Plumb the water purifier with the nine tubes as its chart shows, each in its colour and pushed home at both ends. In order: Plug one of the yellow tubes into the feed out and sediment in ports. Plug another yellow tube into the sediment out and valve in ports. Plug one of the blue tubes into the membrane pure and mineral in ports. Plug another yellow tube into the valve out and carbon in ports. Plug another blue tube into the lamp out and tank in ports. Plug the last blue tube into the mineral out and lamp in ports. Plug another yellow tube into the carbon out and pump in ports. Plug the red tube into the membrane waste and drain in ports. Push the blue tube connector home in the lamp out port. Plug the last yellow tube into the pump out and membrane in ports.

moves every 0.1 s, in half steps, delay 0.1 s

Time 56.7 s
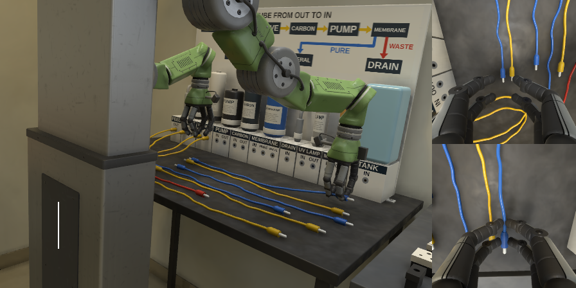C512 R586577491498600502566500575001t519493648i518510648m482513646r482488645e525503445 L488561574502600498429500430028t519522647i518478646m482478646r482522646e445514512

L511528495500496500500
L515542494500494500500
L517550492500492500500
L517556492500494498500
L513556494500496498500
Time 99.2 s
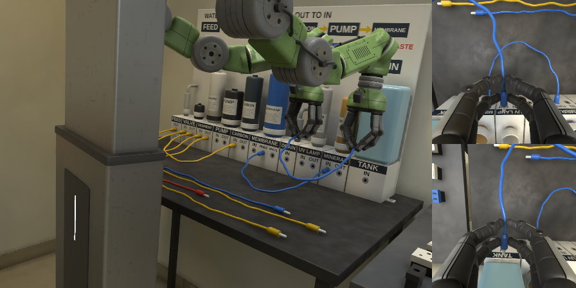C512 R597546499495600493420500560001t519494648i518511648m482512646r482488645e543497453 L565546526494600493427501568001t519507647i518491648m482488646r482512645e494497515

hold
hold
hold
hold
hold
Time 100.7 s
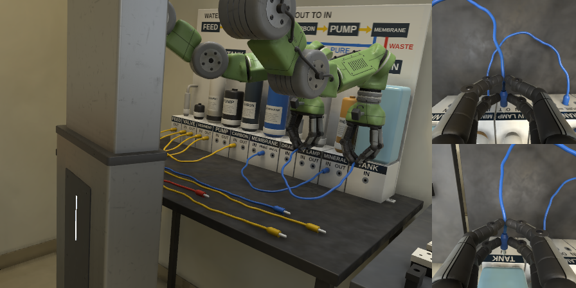C512 R600557501501600501420500561001t519494648i518511648m482512646r482488645e541504450 L568557528498600498427500568001t519507647i518491648m482488646r482512645e493501515

R510564514511502491500 L511562512507500493500
R509552511507500495500 L509550511505500495500
R505538509503500496500 L507536509
R503526506 L503526506
L499512504
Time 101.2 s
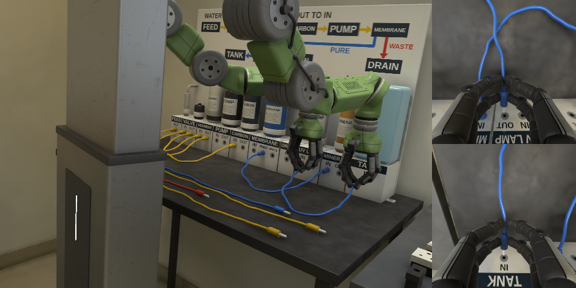C512 R603573504507599509421500561001t519494648i518511648m482512646r482488645e539509449 L571573531502600503426500568001t519507647i518491648m482488646r482512645e494505515

R498502500
hold
hold
hold
hold
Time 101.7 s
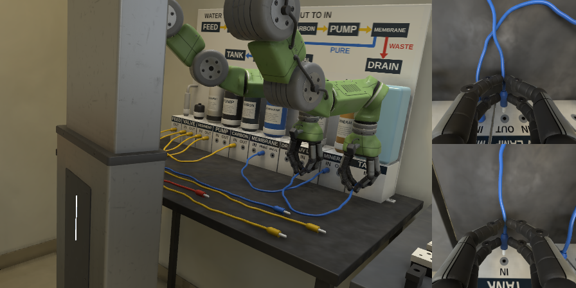C512 R603575505507599509421500561001t519494648i518511648m482512646r482488645e539509449 L571574532503600503426500568001t519507647i518491648m482488646r482512645e494506515

R503498506t500532479i500457469m500461474r500537476 L503500506500502500500t500469480i500542469m500538475r500463476
R506498513500498500500t500540467i500447452m500451458r500548460 L506500513500504500500t500460469i500552452m500549459r500452460
R510498517t500541466i500446449m500449456r500549458 L510500515t500459467i500553449m500550457r500451458
R510500515 L510500517i500553448m500549456r500450457
R512498516m500449455 L512498516t500459467m500549456
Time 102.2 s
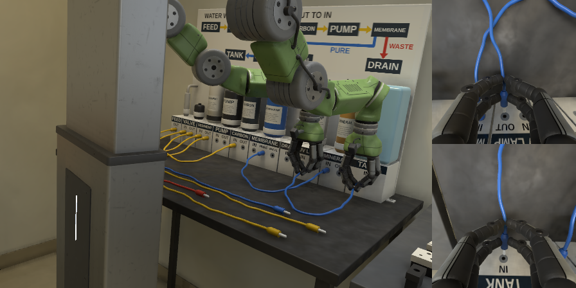C512 R604575507507599509421500561000t519494647i518511647m482512646r482489645e542508451 L573575534503600503428500569000t519507647i518491648m482489645r482512645e496505516

R510498514 L510498514
R510494514 L510494514
R508492513t499541466 L510494514
R512490516 L514492516
R515488520 L517492521500500498500
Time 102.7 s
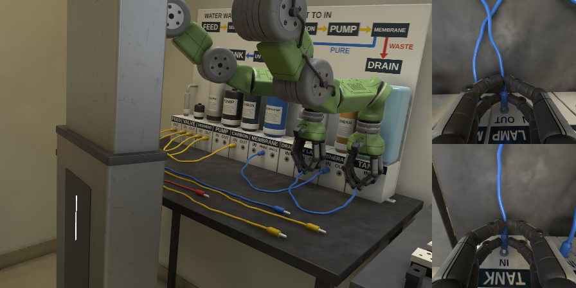C512 R608575510507599509420500561000t519495647i518511647m482512646r482489645e545507454 L576574537502600503428500569000t519507647i518491647m482489645r482512645e499503518

R521488527 L521494525
R522490529 L522492529
R522496531i500447450m500452458r500546459 L528492532
R526496534i500446449m500452457r500547459 L530494534
R526496534
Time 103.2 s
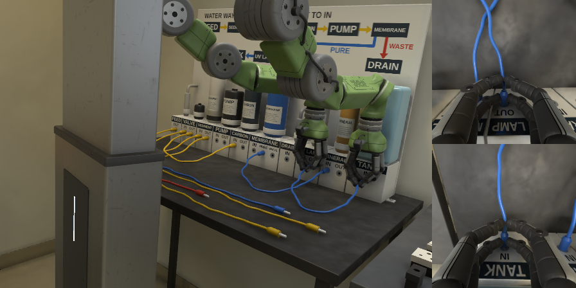C512 R609573511506600508420500560000t519495647i518511647m482510645r482491644e549504458 L577574539502600502427500569000t519507647i518491647m482489645r482512645e504500520

R524496532 L523496527
R515498520 L516498516
R505500511 L505500507
R499502504 L500500500
R496502501 L496500497
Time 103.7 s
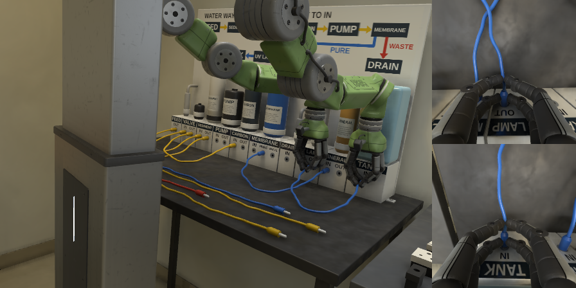C512 R609573512506599508420500561000t519495647i518511647m482510645r482491645e548505457 L577574539502600502427500569000t519507647i518491647m482489645r482512645e503501520

R496502501 L496500497
Rm500452457r500547458 L496500499
hold
hold
hold
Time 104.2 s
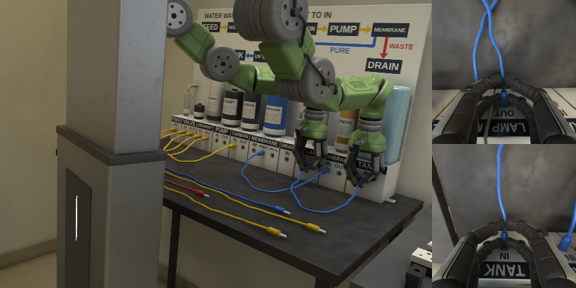C512 R609573512507599509421500561000t519495647i518511647m482510645r482490645e546506455 L577574539503600503427500569000t519507647i518491647m482489645r482512645e501502519

R497498504
R499496506
R505494511
R510492515
R515492522
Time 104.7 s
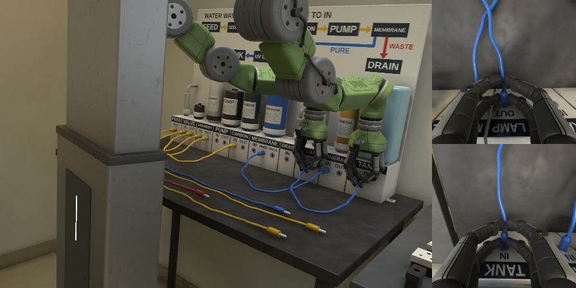C512 R609573511507599508421500561000t519495647i518511647m482510645r482491645e546506456 L577574539503600503428500569000t519507647i518491647m482489645r482512645e500502519

R520490529
R524490532
R528490534
R526490534
R524490532
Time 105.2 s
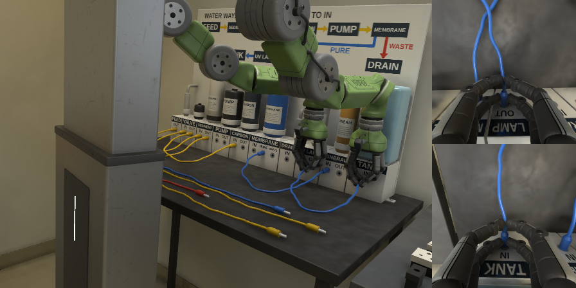C512 R609573512505600507420500560000t519495647i518511647m482510645r482491644e549504458 L577573539503600503428500569000t519507647i518491647m482489645r482512645e501502519

R517492523
R503498508
R498500502
R494500497
R494500497
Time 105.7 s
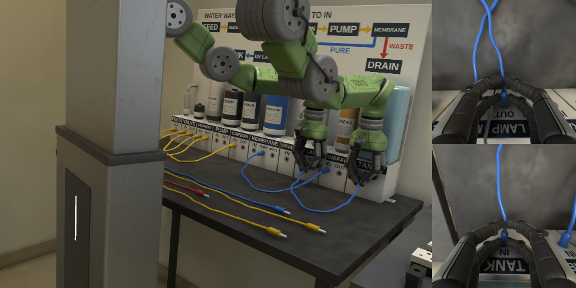C512 R610572513507599508421500561000t519495647i518511647m482510645r482491645e548505457 L577574539503600503427500569000t519507647i518491647m482489645r482512645e501502519

R494500499
hold
hold
R496500499t500537471i500449456m500455463r500544464 L500500502t500463471i500550455m500546462r500454463
R498500502t500519486i500468479m500473483r500526484 L501500504t500481487i500531479m500528483r500471483
Rt500493497i500499496m500501499r500499499 Lt500505497i500500496m500500498r500498498
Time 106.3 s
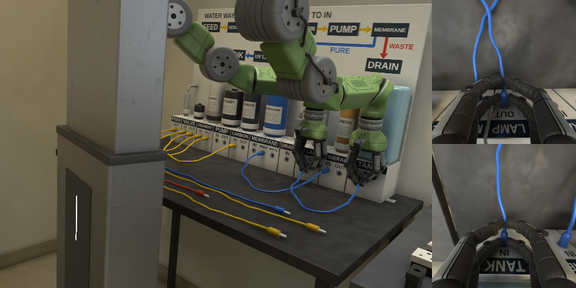C512 R610572513507599509421500561000t519495647i518511647m482510645r482491645e547505456 L577574539503600503427500569000t519507647i518491647m482489645r482512645e500502519

R500500502t500484500i500512500m500512502r500488502 L503500505t500514500i500487499m500489501r500509501
Rt500484500i500515500m500515502r500486502 Lt500515501i500485500m500488501r500511501
R500496502t499489501i500513501m500514502r500487502 L500494502i500486502m500489502r500510502
R494470497t500497501i500504501m500505501r500495501 L494472497t500503500i500495501m500496501r500504501
R486446488500504500500t500501500r500500501 L485448492500498500500m500500501
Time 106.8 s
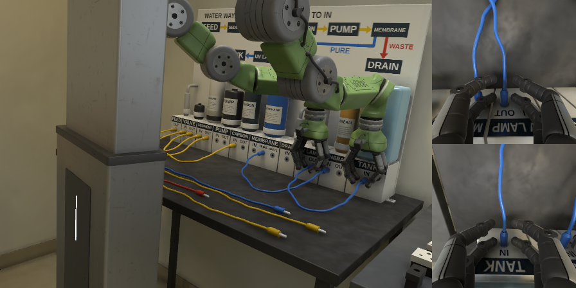C512 R610573513507599509421500561029t519477646i518522646m482522646r482478646e547505456 L578574539503600503428500569029t519523647i518478646m482478646r482522646e501502519

R463444473500520502500m500498500r500502500 L452444493500486500500i500501500m500502500r500499500
R445458462499538504500i500499500 L419454501498474500500t500499500
R442478468499548504500 L401474519498464500500r500499500
R452494483499552506500 L398492537498456502500
R464502497499554506500 L402502553496452501500
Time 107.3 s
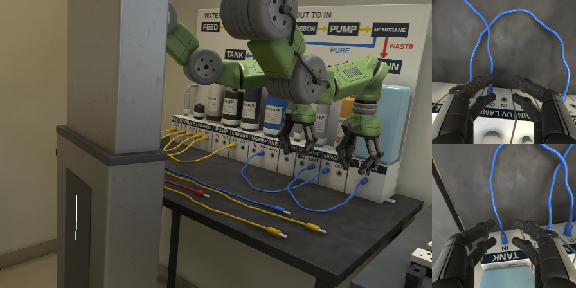C512 R601562506508599508437499577028t519478646i518522647m482522647r482478647e539505450 L564562540504600503417501556029t519522646i518477647m482478647r482522647e487506517

R471502504499554506500 L406504564496450501500
R475502505499554506500 L410504568498450502500
R475500505501554506500 L412502569498450502500
R473500504501554506500e496500501 L412500571498450502500
R473498506499554506500e497500504 L412500571498450502500e471496504
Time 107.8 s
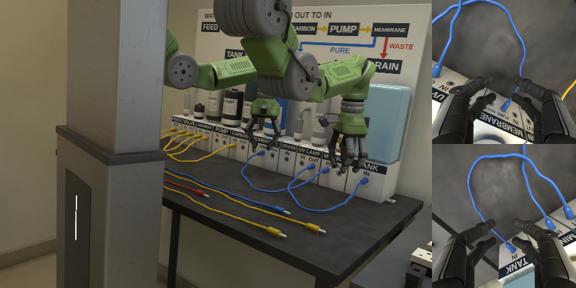C512 R593562507505600504481497598028t519478646i518522647m482522647r482478647e536504449 L540563556503600501401503515028t519522646i518478647m482478647r482522647e471510517

R475500507499554506500 L411500573498452502500
R479500507501554504500 L413500573498452502500
R477502507501554504500 L415502573498450502500
R477502507499554506500 L417504573500450502500
R475504505499554506500 L417506573500452502500
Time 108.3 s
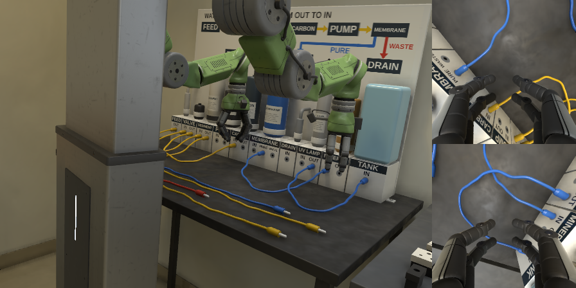C512 R587562509503600503525497597028t519478646i518522647m482522647r482478647e534504449 L519563573503600499403502475028t519522646i518478647m482478647r482522647e465509518

R475506505501552506500 L418508571498452502500
R476510501501546504500 L431508563498458502500
R480512499499538504500 L445512551500466502500
R484510498500528502500 L461510537502476502500
R488508498502518502500 L472508526500484502500
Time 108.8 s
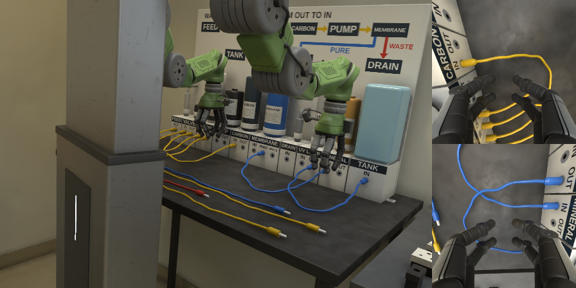C512 R581565510499600502568499573028t519478646i518522647m482522647r482478647e533502449 L498565593503600497423501436028t519522646i518478647m482478647r482522647e464510525

R494504497502510502500 L486502514500492502500
hold
R500498498500500500500 L500500498502500500500
hold
L499498496
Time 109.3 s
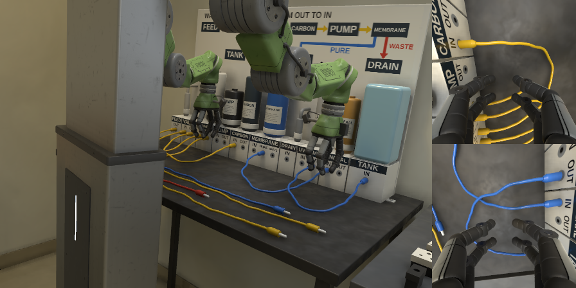C512 R579566510498600502574500567028t519478646i518522647m482522647r482478647e532502448 L494567597502600497428500430028t519522646i518478647m482478647r482522647e464510527

R498500498
hold
B493499502
B479497505
B464495509
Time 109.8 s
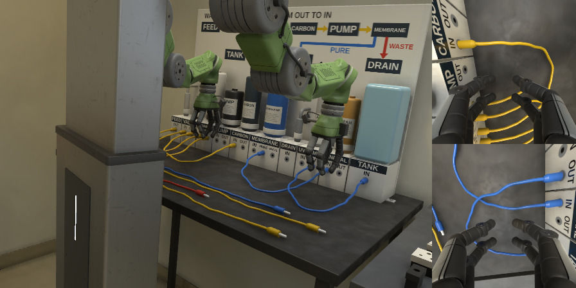C512 R579566510498600502574500567028t519478646i518522647m482522647r482478647e532502448 L494567596502600498428500430028t519522646i518478647m482478647r482522647e463510526

B452493512
B444492515
B439491516
B439492516
B444492515
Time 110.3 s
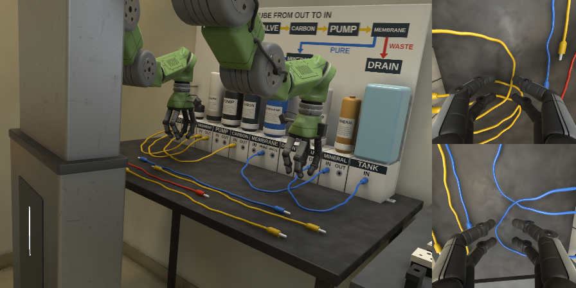C512 R558566495498600503571500570028t519478646i518522647m482522647r482478647e514503431 L469566577503600498432500427028t519522646i518478647m482478647r482522647e443510506

B453493512
B464495509
B478497506
hold
hold
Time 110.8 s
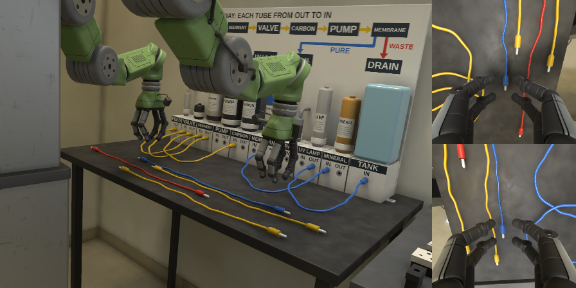C512 R541566481498600503568499573028t519478646i518522647m482522647r482478647e501502417 L449566560503600498435501424028t519522646i518478647m482478647r482522647e426510489

hold
hold
hold
hold
hold
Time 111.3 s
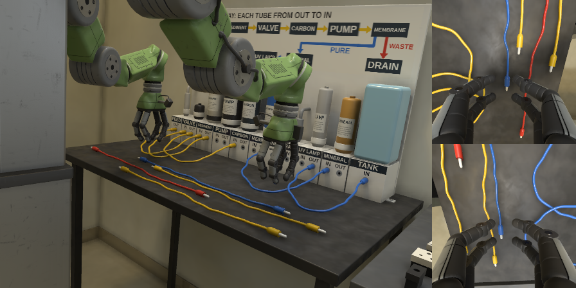C512 R543566483497600502568500573028t519478646i518522647m482522647r482478647e501502417 L450567562502600498435500424028t519522646i518478647m482478647r482522647e426510489

hold
hold
hold
R505512497500498500500 L503510496
R505526491500496500500 L501526490
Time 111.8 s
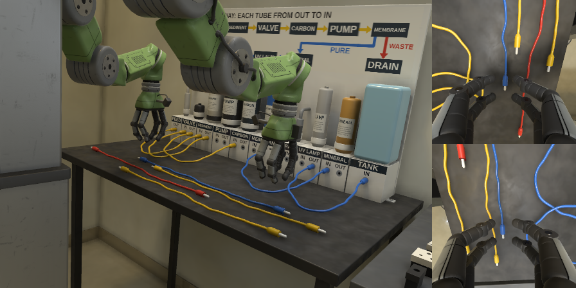C512 R542566482498600502568500573028t519478646i518522647m482522647r482478647e501502416 L450567561502600498435500424028t519522646i518478647m482478647r482522647e426510488

R506544487500494500500 L500542488
R506552489500494498500 L501552490
R503552492 L501550492
R501544496 L501544496
R500532498 L500530500
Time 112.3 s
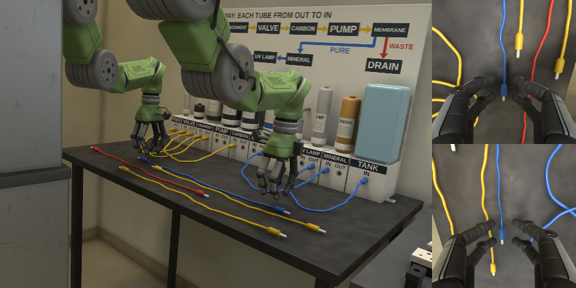C512 R543577480498600502565500576028t519478646i518522647m482522647r482478647e501505416 L450578559502600498435500424028t519522646i518478647m482478647r482522647e425512487

R500522498 L498520498
L498508498
R498502498
L500498498
hold
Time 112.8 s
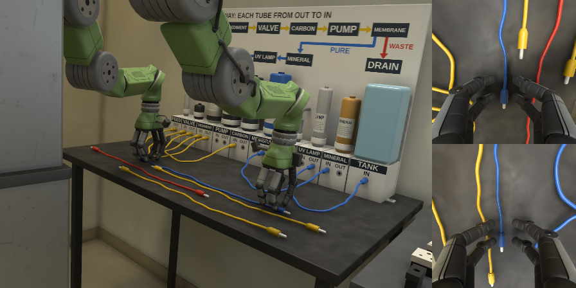C512 R544583480498600502565500576028t519478646i518522647m482522647r482478647e501507417 L450583559502600498435500424028t519522646i518478647m482478647r482522647e425513487

hold
hold
R500500498 L500500498
R500502498
L500500498
hold
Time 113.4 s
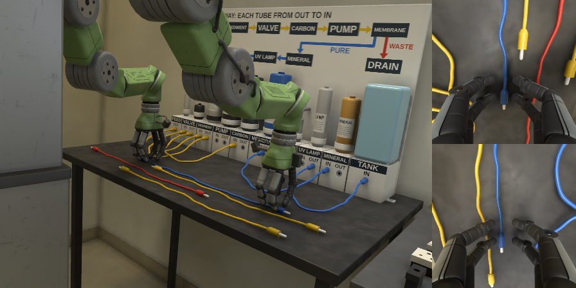C512 R544583481498600502565500576028t519478646i518522647m482522647r482478647e501507417 L450583559502600498435500424028t519522646i518478647m482478647r482522647e425513487

hold
R499506496t500501500i500497500m500498500r500503500 L499506496502502500500t500498500i500502500m500503500r500497500
R499512494500498502500t500504500i500494500m500495500r500505500 L497512495t500496500i500505500m500506500r500495500
R499512494m500495500r500505500 L497514495t500496500i500505500r500495500
R498508498t500504501i500494500m500495500r500505500 L498508498t500496500i500505500m500506500r500494500
R498506498t500504500i500494500m500495500r500505500 L499506496t500496500i500505500m500505500r500495500
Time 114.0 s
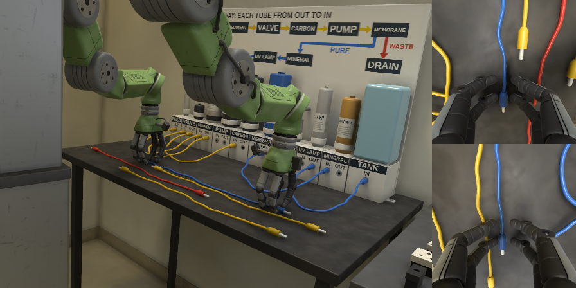C512 R544585480497600502564500576022t519481646i518518647m482519647r482481647e502507417 L450585559502600499434500425023t519519646i518480647m482482647r482519647e425514486

Rt500505500i500494500m500495500r500505500 Lt500496500i500505500m500505500r500495500
Rt500505500i500494500m500495500r500505500 Lt500496500i500505500m500505500r500495500
Rt500505500i500494500m500495500r500501500 L500506498t500496500i500505500m500501500r500499500
Rt500505500i500494500m500500499 Lt500496501i500505500
Rt500505500i500494500m500501500 Lt500496501i500505500
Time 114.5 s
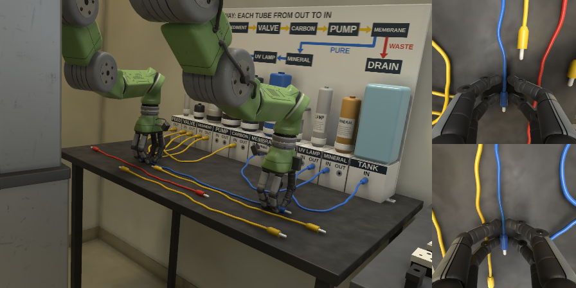C512 R544585480498600502564500576005t519488647i518509647m482514647r482485647e502507417 L450585559502600499434501425008t519512646i518488647m482486647r482515647e425514487

Rt500506500i500493499r500501500 Lt500495500i500505500
Rt500507499i500492499 Lt500494500i500506500
Rt500508496i500489495m500491497r500509497 Lt500493499i500507499
Rt500518491i500475486m500477490r500523490 Lt500497499i500505499
Rt500526485i500463476m500466481r500533481 Lt500487494i500517492m500515494r500485494
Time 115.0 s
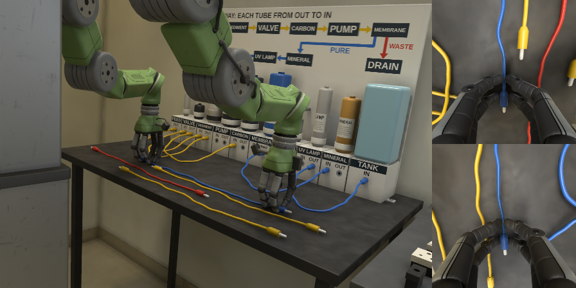C512 R544585480498600502564500576002t519490648i518507649m482514647r482486647e502507417 L450585559502600499434501425002t519509648i518491648m482486647r482515647e425514487

Rt500528483i500461473m500465479r500535479 Lt500478488i500529483m500528486r500473487
Rt500528484 Lt500471483i500538474m500536478r500465479
R497502495 L501502496
R496478497500496500500i500461474 L505480491500504502500m500534479
R498446500500492500500 L512450486500508502500r500466480
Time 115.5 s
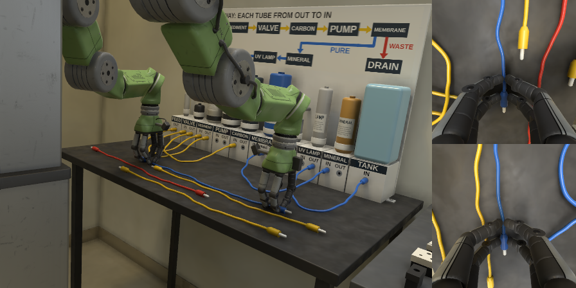C512 R544585480497600502564500576001t519491647i518507648m482512646r482488646e502507417 L450585559503600499434501425000t519508648i518492648m482489646r482513646e425514487

R500410500500488500500 L519416482500512500500
R500394498500482500500 L523400479498514500500
R502388502500472502500 L532396472498520500500
R503396505500464502500 L543402468498526500500
R507418509500454502500 L558418458496536497500
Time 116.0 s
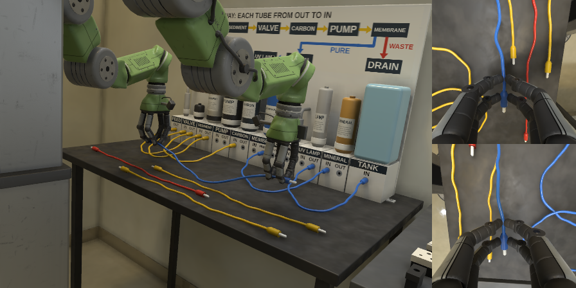C512 R544563481497600502553500585000t519491647i518507648m482512646r482488646e501502416 L456565554502600498426500433000t519508648i518492648m482489646r482513646e426510484

R507446509499448504500 L574438448496544497500
R507464509501446504500 L583458439496550499500
R507474509502448502500 L586470435496552499500
R505484507502448502500 L586480435496552497500
R505490507502446502500e514502518 L584488435496552497500
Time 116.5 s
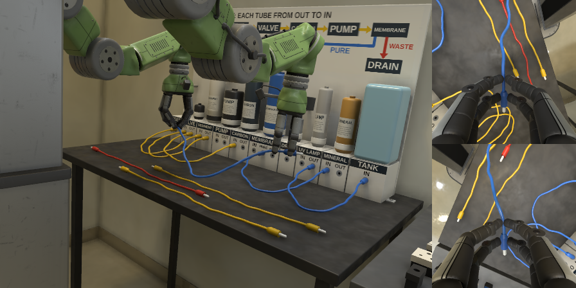C512 R545549483494600501510499600000t519491647i518507648m482512646r482488646e504497420 L475550541501600496405500468000t519508648i518492648m482489646r482513646e430505483

R503494508501446504500e514506518 L583492437496552497500e528486502
R505494511502448502500 L583494437496552497500e532484502
R505494511502448502500 L585494437497552495500
R505498509502448502500 L583496437497552495500
R505496507502448502500 L583496437496552497500
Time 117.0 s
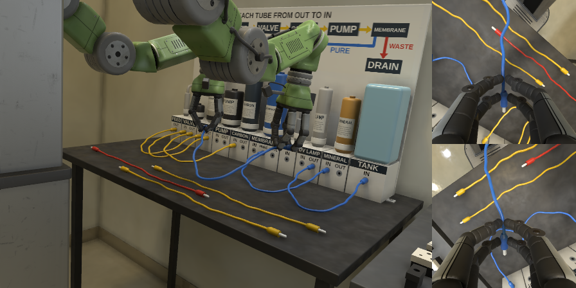C512 R547547486492600499461498592000t519491647i518507648m482512646r482488646e507497425 L498548524500600493401501515000t519508648i518492648m482489646r482513646e438502483

R503496506502448502500 L581496438496550497500
R503494508502454502500 L572494445498544498500
R501496506500462500500 L559496454498536498500
R499496504500472500500 L543496468499526496500
R500498502502482500500 L527498477499518496500
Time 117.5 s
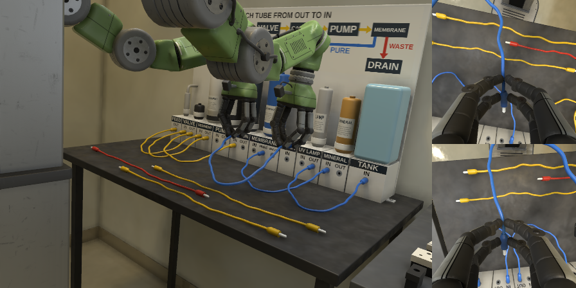C512 R548546488491600496426496567000t519491647i518507648m482512646r482488646e510497428 L518547509497600492416502555000t519508648i518492648m482489646r482513646e450499483

R498498500502492500500 L512498487498510498500
R498498500500498500500
L498498500
hold
hold
